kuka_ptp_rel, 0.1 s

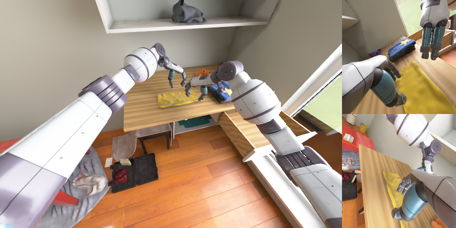R joints 73 35 -30 99 65 -74 -27, 806 -146 914, 21 4 -98, 48 86 14, 56, tips 21 20 153, 30 96 155, 6 96 155. L joints 107 6 -61 33 95 -73 -55, 961 -47 900, -7 -8 -99, -25 97 -6, 56, tips 21 -20 153, 30 -96 155, 5 -96 154. Torso joints 399. Base. Head 0 46. Camera 229 0 1350, 69 0 -72, 0 -100 0

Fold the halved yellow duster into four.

R: PTP_REL {A1 1.81, A2 -1.38, A3 -1.08, A4 -2.90, A5 1.82, A6 -1.35, A7 -3.32}
R: GRIP(55.6)
L: GRIP(55.5)
